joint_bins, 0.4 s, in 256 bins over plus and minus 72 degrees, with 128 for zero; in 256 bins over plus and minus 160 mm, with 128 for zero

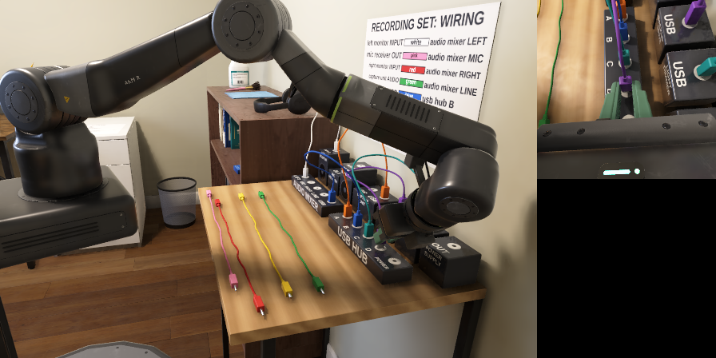R joints 50 80 29 37 97 -125, 540 -440 820, 22 67 -71, 95 -32 -1, 15. Torso joints 478. Base. Camera 19 -835 1153, 52 79 -34, 84 -55 0

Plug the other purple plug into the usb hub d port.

128 129 127 127 129 128 0 128 128 128 128
